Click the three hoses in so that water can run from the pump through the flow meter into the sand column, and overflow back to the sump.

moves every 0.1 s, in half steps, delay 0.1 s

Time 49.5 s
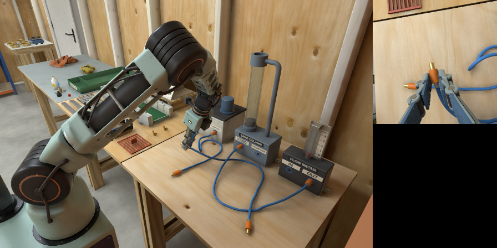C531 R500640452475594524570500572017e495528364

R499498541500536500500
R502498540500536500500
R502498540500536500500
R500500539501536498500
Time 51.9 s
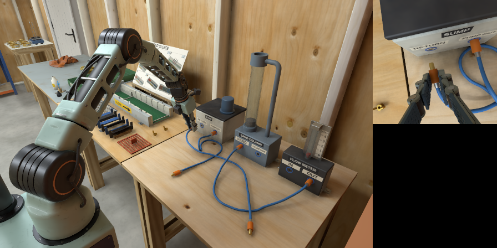C531 R505650500525594524569500428017e456537417

hold
hold
R500498500
hold
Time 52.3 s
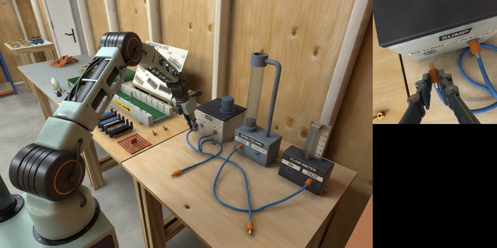C531 R506651501526594524567500426017e456539418

R502500501
R509500505
R516500509
R518502509
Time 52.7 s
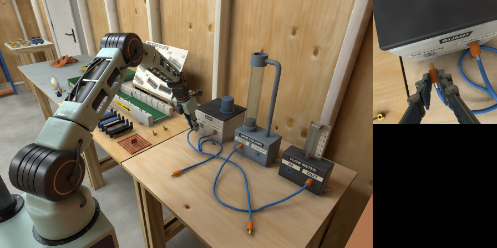C531 R508651502526594523567500426017e457540418

R516502510
R513500512
R513498512
R513500514
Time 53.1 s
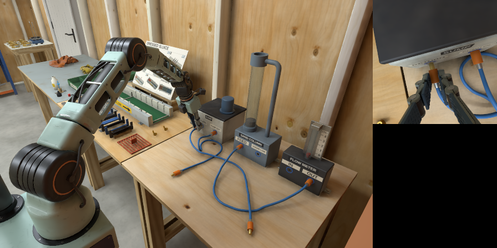C531 R511651504525594523568500426017e459543419

R517500515
R521500516
R522500518
R524500519
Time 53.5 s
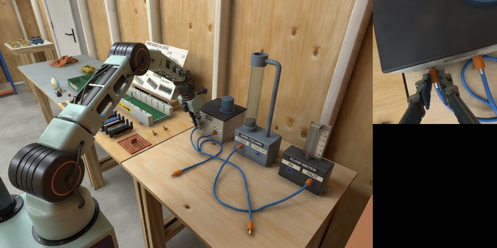C531 R513651506524594522567500426017e461547420

R525500521
R522500518
hold
hold
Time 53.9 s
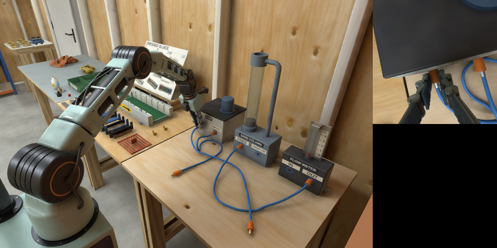C531 R513651507524595521568500426017e462549421

R514500510
R507500504
R502500499
R499498496
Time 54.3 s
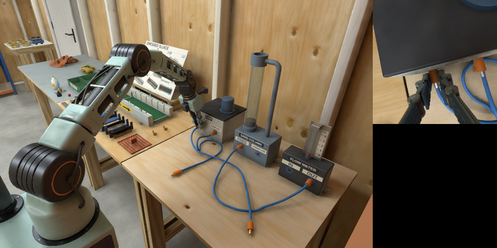C531 R513651507525594523568500426017e461546420

R499498496
hold
R499498496
hold
R499498496500502500523
hold
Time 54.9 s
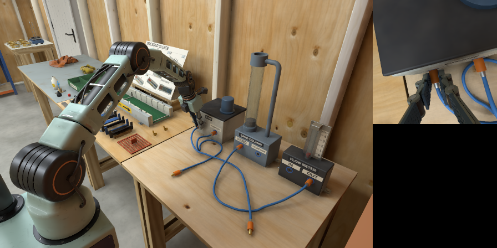C531 R513651507526594524568500426017e460545420

R502498499
R503500503
R502498501
R493480494500504500500
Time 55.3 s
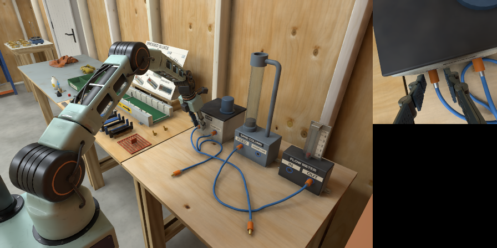C531 R514651506526594524567500426040e460545420

R487462486500510500500
R485454471500520500500
R489456456498530499500
R500468444498536499500
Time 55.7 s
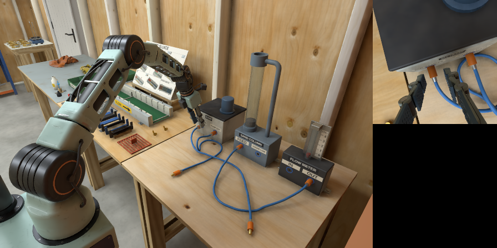C531 R511643502528594521558500419040e454536417

R511482437500536500500
R518496432500536500500
R521502431498538499500e491482487
R520504433498536499500e494486490
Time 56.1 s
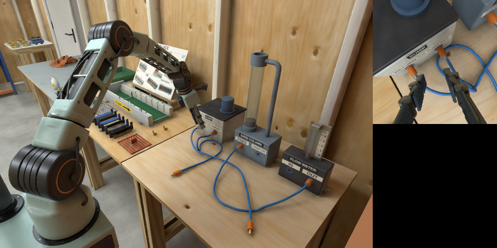C531 R514639488533594513534501406040e450530414

R520506433498536499500
R520504433500536500500
R521506431499536502500
R521506431498536501500
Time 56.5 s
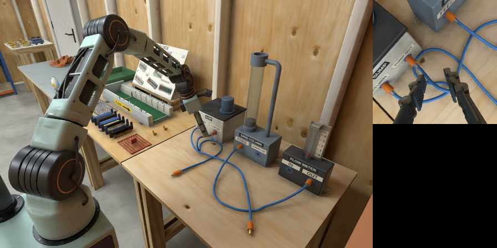C531 R518641473535594503507501400040e449527412

R520504433498536499500
R520504435500536500500
R520504433500536500500
R522506433498538499500
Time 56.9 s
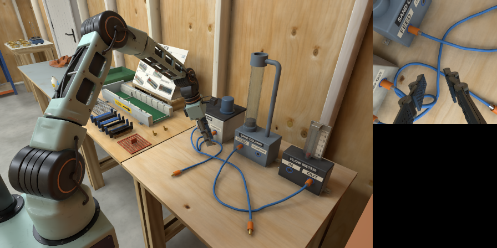C531 R523642458534594494479501402040e449526411

R520506433498536499500
R520506433498536499500
R520504433500536500500
R520506433500536500500
